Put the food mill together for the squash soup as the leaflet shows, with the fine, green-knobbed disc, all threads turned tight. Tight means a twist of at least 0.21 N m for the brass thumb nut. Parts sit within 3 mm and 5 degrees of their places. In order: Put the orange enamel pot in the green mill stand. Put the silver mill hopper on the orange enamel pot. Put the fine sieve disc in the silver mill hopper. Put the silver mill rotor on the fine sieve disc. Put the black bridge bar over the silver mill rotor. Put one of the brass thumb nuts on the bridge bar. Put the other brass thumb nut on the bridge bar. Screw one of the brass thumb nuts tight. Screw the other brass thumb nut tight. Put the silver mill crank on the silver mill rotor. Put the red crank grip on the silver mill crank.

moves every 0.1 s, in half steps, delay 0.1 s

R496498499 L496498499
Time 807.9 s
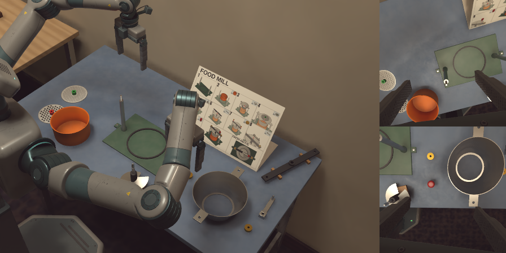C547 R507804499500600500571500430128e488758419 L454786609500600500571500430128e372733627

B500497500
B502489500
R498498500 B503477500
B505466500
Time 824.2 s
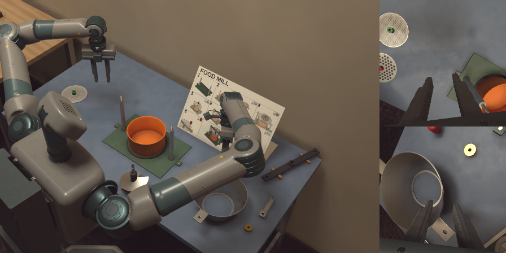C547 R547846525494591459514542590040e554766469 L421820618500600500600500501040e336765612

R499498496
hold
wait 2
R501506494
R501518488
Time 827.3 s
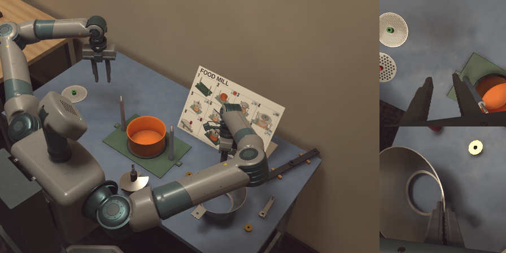C547 R545853519491591460519541589003e557770464 L421820617500600500600500501040e337765612

R400396546496556499500e474444531
R387394549498562500500e472442528
R379394547498564501500e472440524
R376394546498564501500e471440520
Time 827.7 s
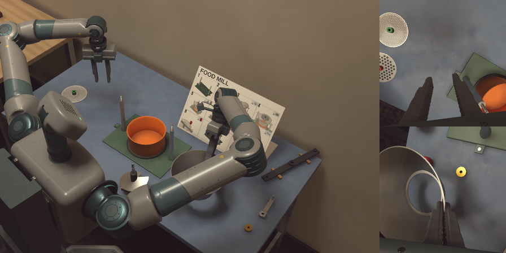C547 R530837526479591465546541579003e554761466 L421820618500600500600500501040e337765612

R374398545498564501500e469438517
R373402549498566501500e467436517
R373406557497570503500e464438520
R378414569497574503500e459438525
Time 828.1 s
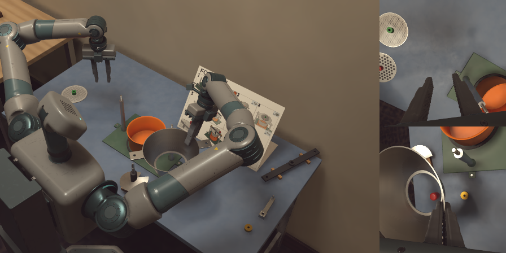C547 R509822534468591475572540556003e549750468 L421820617500600500600500501040e337765612

R390434586497576503500e456448537
R409458603499576504500e454460546 L501498496
R439492623500574502500e466496562
R465522634500570502500e477528570
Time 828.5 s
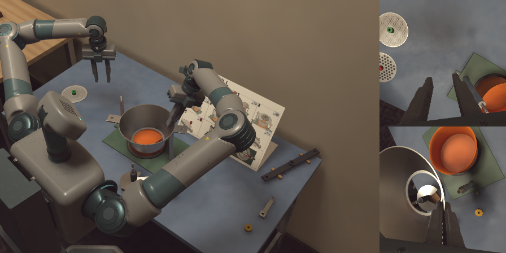C547 R492812549460591490589541520003e542740472 L421820617500600500600500501040e337765612

R490546625500560502500e487548569
R503558604501548504500e490548559
R506554567501530504500e496542542
R506542536503516503500e500530527
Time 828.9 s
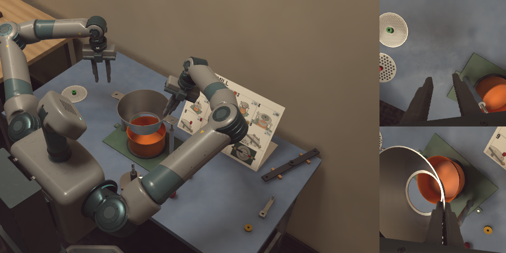C547 R490819568459591503591541489003e538744483 L421821618500600500600500501040e337765612

R503524515501506502500
hold
hold
hold
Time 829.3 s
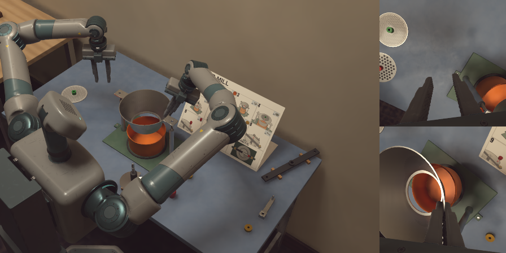C547 R490824572460591505590541485003e538747486 L421820617500600500600500501040e337765612

R499496496503500505500
hold
hold
hold
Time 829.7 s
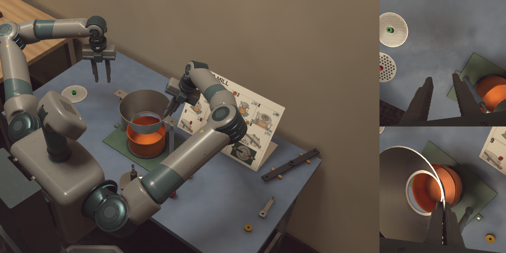C547 R490824572459591506590542486003e538747486 L421820617500600500600500501040e337765612

R499496498
R498500500501502504500
R500504500
R500508500
R500510498501502504500
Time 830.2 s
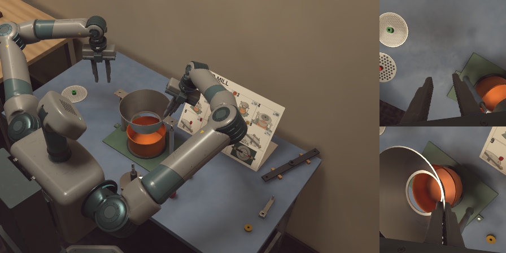C547 R490825572458591506590542485003e538748486 L421820617500600500600500501040e337765612

R499510498
R499510496
R499510496
R499510496
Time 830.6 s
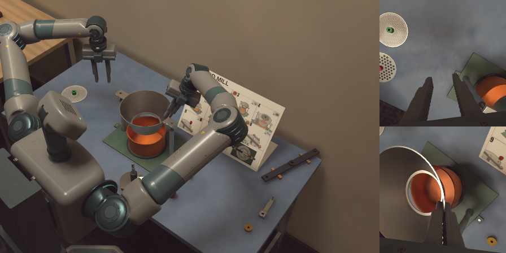C547 R490827572458590507589543484003e539749486 L421820617500600500600500501040e337765612

R499510498
R499510498
R499510498
R499510496
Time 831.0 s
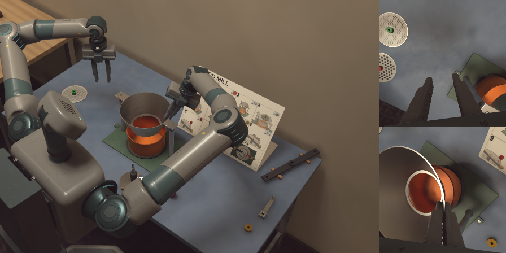C547 R490829572458590507589543484003e540750486 L421820617500600500600500501040e337765612

R499510496
R499512496
R501512496e498506510
R500512498e495504511
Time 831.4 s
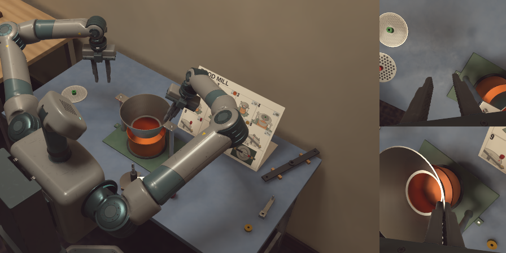C547 R490832572458590507589543485003e540752487 L421820617500600500600500501040e337765612

R500510498e498508508
R499508498e502514507
R499508496e505516505
R501506496e505516505
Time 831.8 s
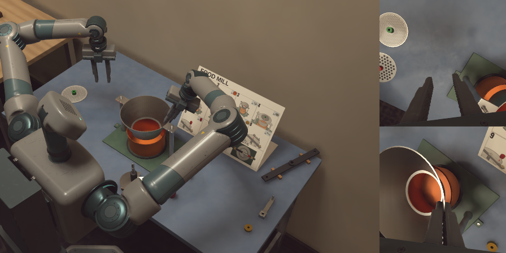C547 R490835572458590507589543485003e539752487 L421821617500600500600500501040e337765612

R501502496e503512505
Re503514503
R500496498501500502500
hold
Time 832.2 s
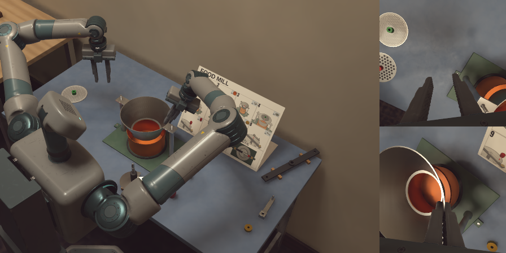C547 R490835572458591506589542484003e539752488 L421820617500600500600500501040e337765612

hold
hold
R499496496
hold
R499498496502500500535
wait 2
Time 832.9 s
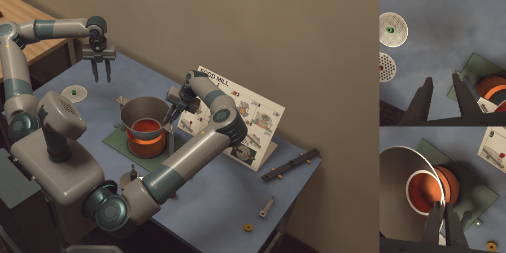C547 R490835572458591506589542484025e539752488 L421820617500600500600500501040e337765612

hold
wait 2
R499498498
R501494496 L496500501
R505486497 L485508509
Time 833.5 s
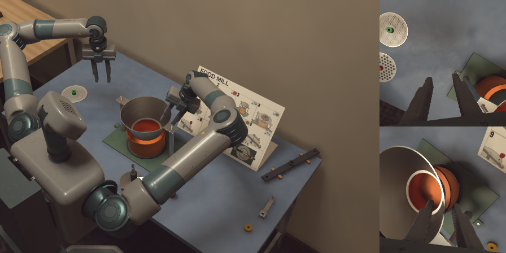C547 R490835572458590507589543484038e540752487 L421820617500600500600500501040e337765612

R514470495 L467522525
R522448493 L440542545
R537434491499506496500 L416558566
R559426488498520489500e495450468 L398570582
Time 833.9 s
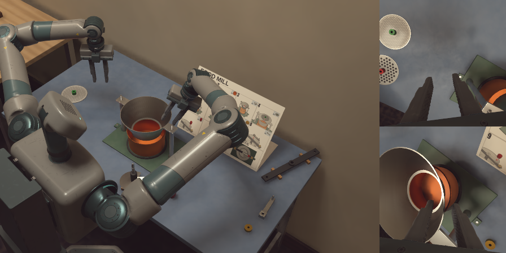C547 R492832572458590507589543484038e540751486 L417824621500600500600500501040e333768611

R589434483495538480500e498446458 L387578590500500500506
R626450473489560470500e498442450 L385582593
R655468464484574465500e492444457 L385586591502500500500
R671482459478582462500e494460468 L389590592
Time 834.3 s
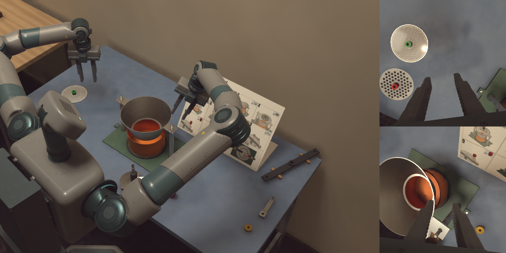C547 R505821570468594511588534468038e540742479 L399836635501600499600499501046e320778607

R676492454476582465500e494476484 L395592585
R674498452473578469500e502504499 L410590573
R674502452475564475500e511522505 L433580554
R670504453481546483500e519536505 L461564532
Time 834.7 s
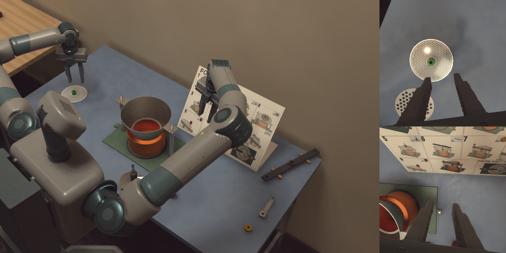C547 R532819564491599508569512429038e540737474 L382851649501600499600499501046e311785602

R659506455488526489500e523538499 L482542514
R640506458e523538497 L495522503
R611504465e518534500
R580504476
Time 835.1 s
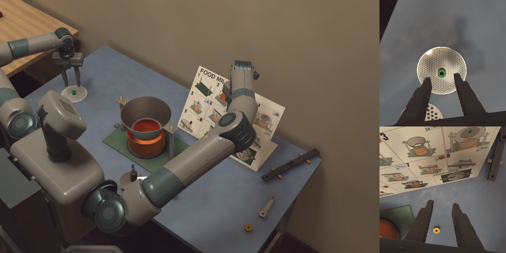C547 R559820557499600500553501415038e543742473 L377860653500600500600500501046e309787601

R551502484 L499498498
hold
hold
hold
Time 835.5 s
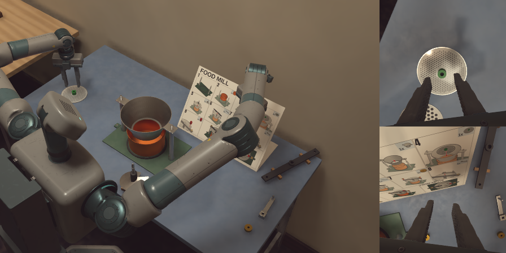C547 R569820555500600500553500415038e545746473 L377861653500600500600500501046e309788601

hold
R500498498 L498504500
L498514500
L498532500
L499546498
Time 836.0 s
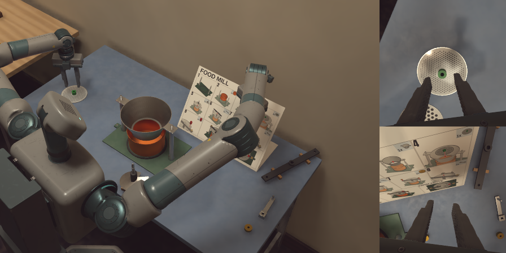C547 R570820554500600500553500415038e545746473 L377861653500600500600500501046e309788601

L499552498
L499548498
L499536498
L500524498
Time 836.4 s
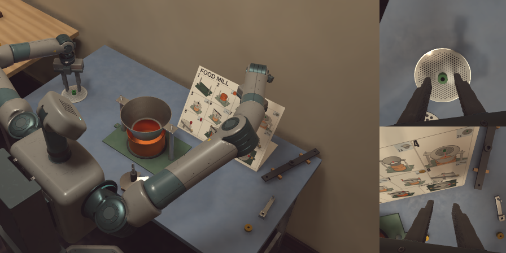C547 R570821555500600500553500415038e545746473 L377869654500600500600500501046e310789602

hold
L500504498
hold
L501498496500502502460
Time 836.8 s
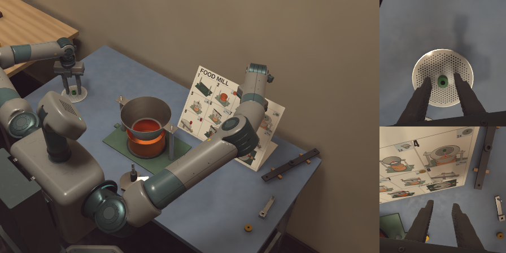C547 R570820555500600500553500415038e545746473 L377873654500600500600500501046e310789602

L501498496500502502460
L501498496500500500460
L499496498502500500480
hold
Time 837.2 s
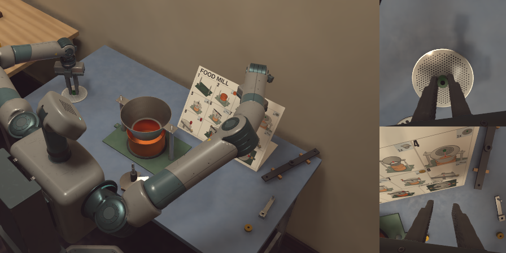C547 R570820555500600500553500415038e545746473 L377873654500600500600500500020e311789602

hold
L500496498500500500500
hold
hold
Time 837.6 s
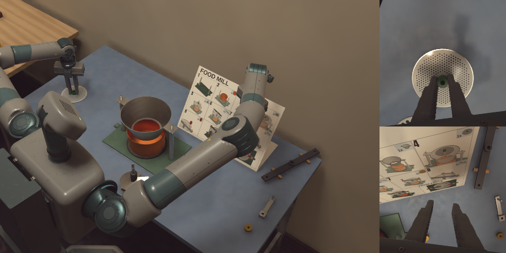C547 R570820555500600500553500415038e545746473 L377873654500600500600500500020e310789602

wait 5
L499496498
hold
hold
L500486498
L501474496
L511450490500504500500
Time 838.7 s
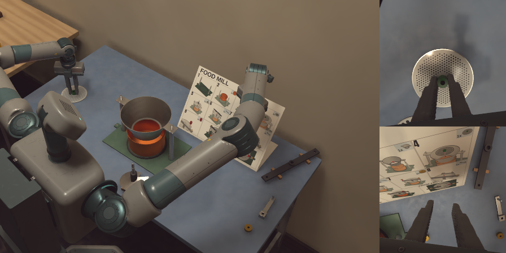C547 R570820555500600500553500415038e545746473 L377873654500600500600500500020e310789602

L524430479500508500500
L549410460500514500500e517474508
L570398443500518500500
L587390431500522500500
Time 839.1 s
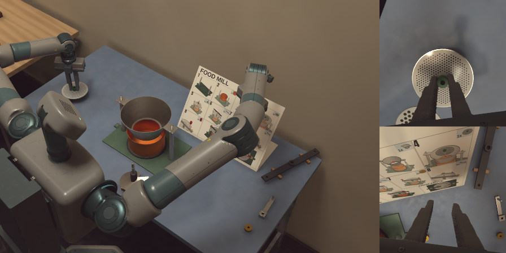C547 R570820555500600500553500415038e545746473 L380863651500600500600500497020e310788602

L595388424500524500500
L597388423500524500500
L597388423498524501500
L595388422498524501500e573436530
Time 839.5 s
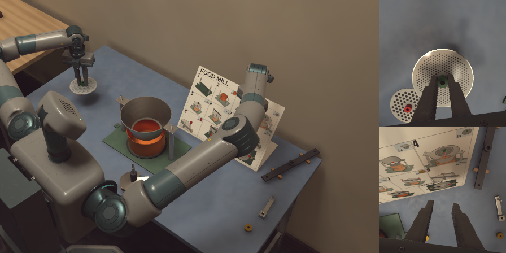C547 R570821555500600500553500415038e545746473 L395846640500600501599500484020e316782606

L598386421498524500500
L598388419500524500500
L600392417500524500500
L603402414500526500500
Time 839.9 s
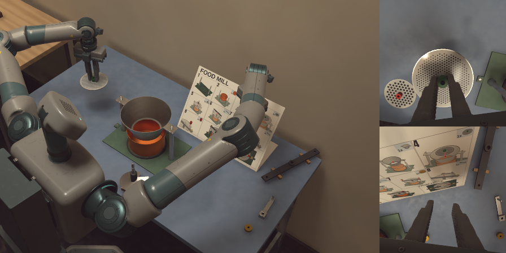C547 R570821555500600500553500415038e545746473 L410828629500600500596500471020e328772610

L609412409500526500500e607426516
L613426402498526500500e615426512
L616440397498528500500e620428507
L619456391498528500500e627438502
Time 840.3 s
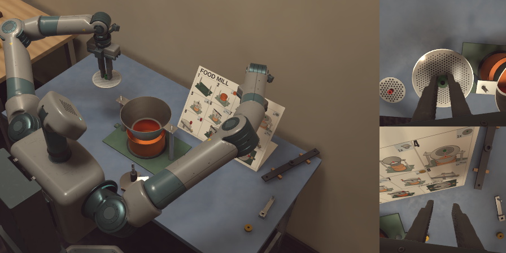C547 R570820555500600500553500415038e545746473 L428814615499600501590501457020e344760613

L620472389500528500500e632446497
L618492387500526498500e635458494
L616514386500524498500e638470492
L607544392499524498500e631490493
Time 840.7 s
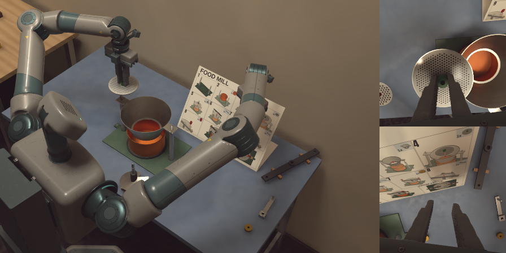C547 R570821555500600500553500415038e545746473 L448808598499600501583501444020e365750613

L595574400498522500500e627510496
L576604416498520500500e609530500
L558622432499516498500
L536624453499512498500
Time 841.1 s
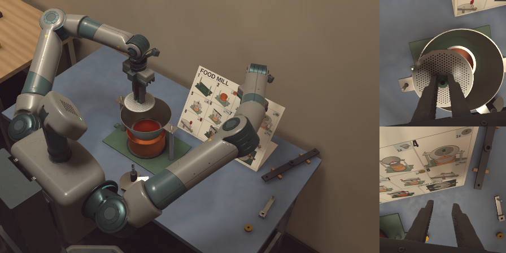C547 R570821554500600500553500415038e545745473 L464818582499600501575501434020e386749612

L520614470
L508588483
L502560492500502498500
L501532496
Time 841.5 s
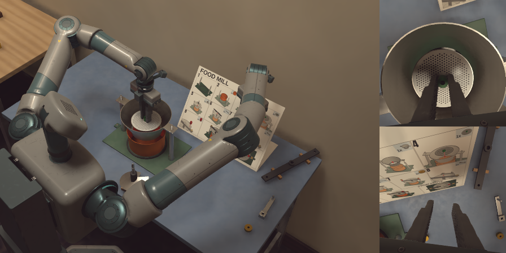C547 R570821554500600500553500415038e545745472 L469837576499600500571500430020e395758614

hold
hold
hold
hold
